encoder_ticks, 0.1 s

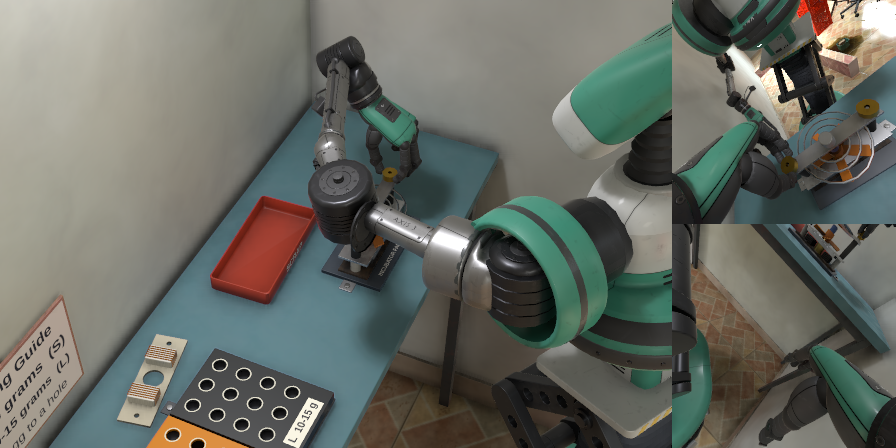R joints -41 42 3 136 43 -45 -25, 261 -200 693, 0 0 -100, 70 71 0, 96, tips 15 -12 123, 21 106 124, 4 106 125, -12 107 122, -28 104 102. L joints 90 22 -78 62 114 -107 -107, 508 81 920, 0 -1 -100, 89 46 0, 20, tips 15 -28 125, 24 -64 125, 6 -62 126, -10 -40 66, -21 -39 59. Torso joints 217. Base. Camera -554 938 2123, 59 -41 -70, -57 -82 0
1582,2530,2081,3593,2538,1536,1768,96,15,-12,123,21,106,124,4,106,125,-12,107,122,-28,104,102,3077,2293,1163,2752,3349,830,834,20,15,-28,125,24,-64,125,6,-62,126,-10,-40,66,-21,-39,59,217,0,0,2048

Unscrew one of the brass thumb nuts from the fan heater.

1580,2530,2082,3595,2537,1537,1767,96,15,-12,123,21,106,124,4,106,125,-13,107,122,-28,104,102,3076,2299,1166,2762,3350,833,844,4,16,-44,121,23,-58,124,6,-57,124,-10,-40,63,-21,-39,56,217,0,0,2048
